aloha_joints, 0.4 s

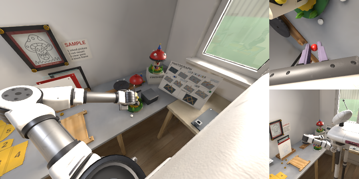R joints -31 109 105 135 123 80 0, 658 -172 886, 60 4 -80, -75 38 -54, 19. Torso joints 618. Base. Head -31 43. Camera 241 -43 1416, 63 -38 -68, -52 -85 0
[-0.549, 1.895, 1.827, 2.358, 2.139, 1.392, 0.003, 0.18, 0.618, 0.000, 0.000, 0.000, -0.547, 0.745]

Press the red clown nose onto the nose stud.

[-0.342, 1.898, 1.863, 2.383, 2.189, 1.577, 0.100, 0.00, 0.618, 0.000, 0.000, 0.000, -0.546, 0.745]
